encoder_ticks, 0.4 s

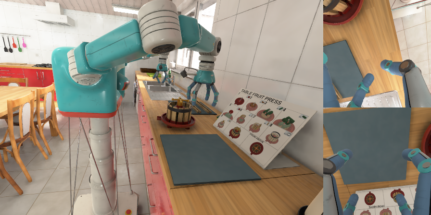R joints 102 62 -89 93 110 -85 7, 490 -251 252, 1 1 -100, 74 67 1, 100, tips 0 -57 123, 57 0 123, 0 57 123, -57 0 123. L joints 86 71 -65 121 -74 94 -78, 373 243 243, 0 0 -100, -85 -52 0, 20, tips 0 17 123, 96 0 109, 0 -16 123, -96 0 109. Torso joints 531. Base. Camera 243 -845 416, 13 94 -32, 99 -11 8
3212,2758,1037,3101,3304,1076,2122,100,0,-57,123,57,0,123,0,57,123,-57,0,123,3028,2853,1313,3427,1204,3119,1157,20,0,17,123,96,0,109,0,-16,123,-96,0,109,531,0,0,2048

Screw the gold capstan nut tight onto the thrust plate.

3210,2761,1037,3099,3302,1073,2118,101,0,-57,123,57,0,123,0,57,122,-56,0,123,3029,2853,1313,3427,1204,3119,1157,20,0,17,123,96,0,108,0,-17,123,-96,0,109,531,0,0,2048
